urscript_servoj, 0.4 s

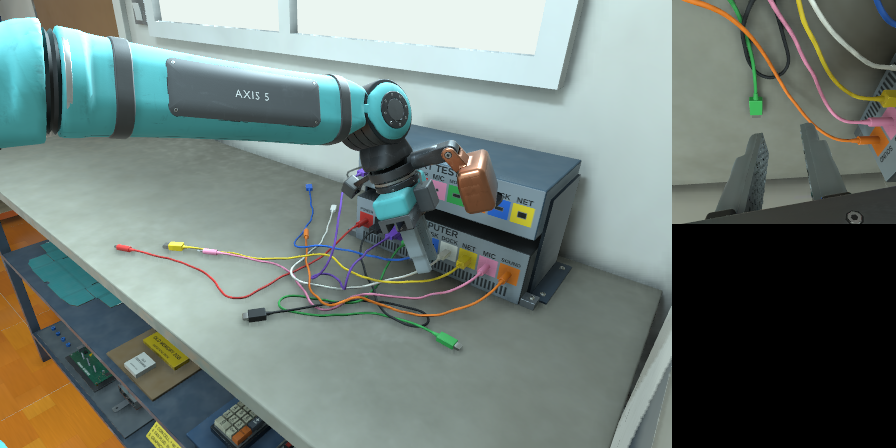R joints 15 -4 106 -23 66 66, 621 -230 114, 13 -41 -91, 96 28 1, 28. Base. Camera 99 -491 465, 68 57 -46, 65 -76 1
servoj([0.2561, -0.0738, 1.8509, -0.4057, 1.1499, 1.1563])
rq_move(191)
set_base([0.000, 0.000, 0.0000])

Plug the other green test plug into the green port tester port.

servoj([0.3309, -0.0251, 1.8869, -0.4582, 1.1882, 1.4423])
